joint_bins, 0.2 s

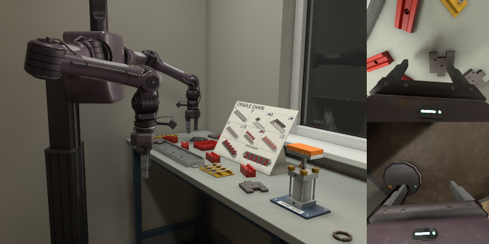R joints 102 98 -117 131 -80 -11 -61, 283 -368 138, -1 0 -100, 7 -100 0, 110. L joints 89 73 -118 67 -64 11 63, 424 582 74, -1 -1 -100, 39 92 -1, 98. Torso joints 790. Base. Camera 434 -1412 471, -3 98 -17, 100 3 0

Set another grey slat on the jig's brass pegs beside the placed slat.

128 128 128 128 128 128 128 255 115 101 129 80 130 150 132 228 128 128 128 128
